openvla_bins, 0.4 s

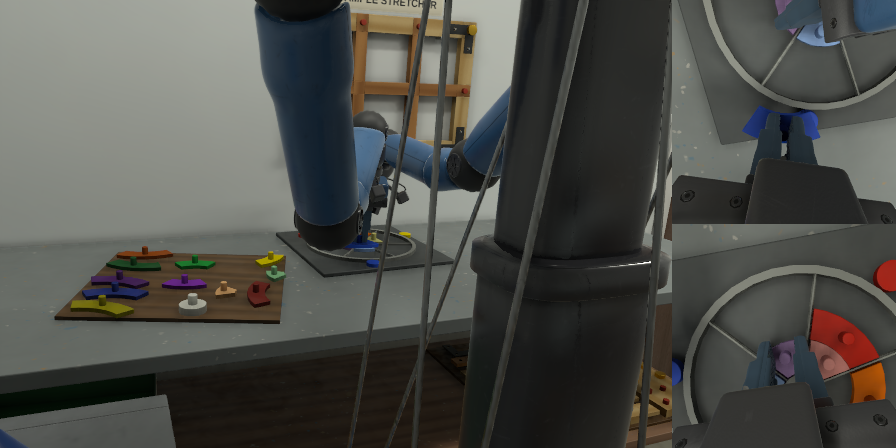R 24 28 1343, -39 92 8, -42 -25 87, 21. L 48 21 1222, -6 89 45, 100 3 7, 10. Base. Camera 409, 4 -97 -26

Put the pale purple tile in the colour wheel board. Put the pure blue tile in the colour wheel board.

130 105 123 128 130 128 58 128 128 128 128 128 128 1 128 128 128
